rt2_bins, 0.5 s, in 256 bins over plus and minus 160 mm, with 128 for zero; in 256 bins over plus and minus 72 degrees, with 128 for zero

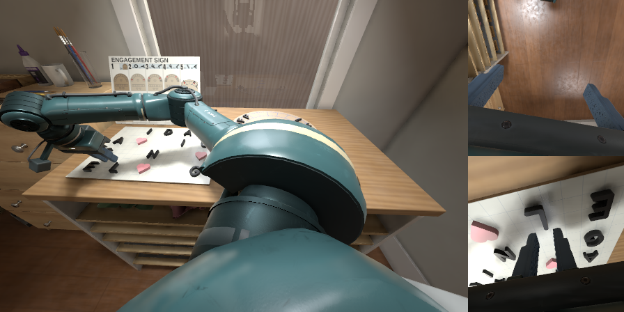R 551 -312 871, 9 -39 -92, 97 25 -1, 21. L 378 175 1136, 0 0 -100, 0 100 0, 110. Base. Head -72 40. Camera 56 -81 1196, 24 -73 -64, -95 -31 0

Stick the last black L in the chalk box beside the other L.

0 129 128 114 129 127 128 206 128 128 128 128 128 128 0 128 128 128 128 128
